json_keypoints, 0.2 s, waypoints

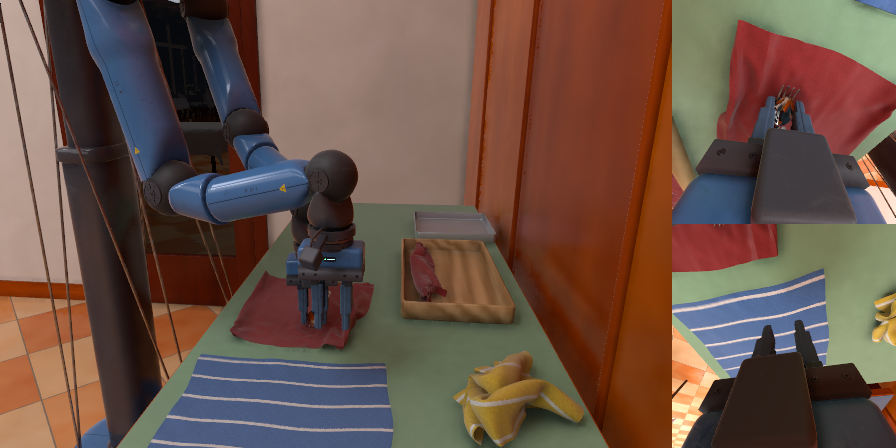R 473 -370 109, 0 0 -100, 100 0 0, 30. L 414 -203 24, 0 0 -100, -100 -8 0, 27. Base. Camera 568 -1043 468, -12 95 -29, 99 13 -1
{"right": {"points": [473.6, -370.1, 229.0, 448.2, -370.3, 109.0, 498.6, -370.4, 108.9]}, "left": {"points": [413.4, -203.2, 143.8, 390.4, -204.9, 23.8, 436.7, -201.1, 23.8]}, "base": [0.0, 0.0, 0.000]}

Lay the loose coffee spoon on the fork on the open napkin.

{"right": {"points": [473.6, -369.9, 228.8, 448.2, -370.1, 108.9, 498.6, -370.2, 108.8]}, "left": {"points": [413.1, -202.9, 143.6, 383.8, -205.3, 23.5, 443.1, -200.3, 23.7]}, "base": [0.0, -0.1, 0.000]}
